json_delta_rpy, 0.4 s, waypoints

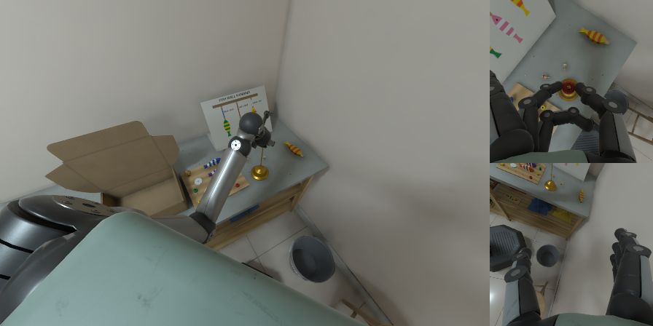R 413 -467 430, 50 58 -65, 87 -35 35, 126, tips 0 -75 145, 23 74 147, 0 74 147, -23 74 147. L 646 153 251, 58 -7 -81, -14 -99 -2, 17, tips 0 14 145, 23 -107 125, 0 -21 147, -23 22 97. Base. Head 23 52. Camera 123 26 768, 57 24 -78, 39 -92 0

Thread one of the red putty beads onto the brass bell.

{"right": {"position": {"x": -0.1, "y": 0.1, "z": 0.1}, "rotation": {"roll": -0.1, "pitch": -0.1, "yaw": 0.0}}, "left": {"position": {"x": -0.6, "y": -0.2, "z": -52.5}, "rotation": {"roll": -1.4, "pitch": -9.4, "yaw": 0.1}, "grip": 0.02, "thumb": {"thumb_x": 0.0, "thumb_y": -3.0, "thumb_z": -0.9}, "index": {"index_x": 0.0, "index_y": 0.3, "index_z": 0.3}, "middle": {"middle_x": 0.0, "middle_y": 4.1, "middle_z": -1.0}, "ring": {"ring_x": 0.0, "ring_y": -0.1, "ring_z": 0.3}}, "base": {"forward": -0.1, "left": 0.2, "turn_left": 0.0}}
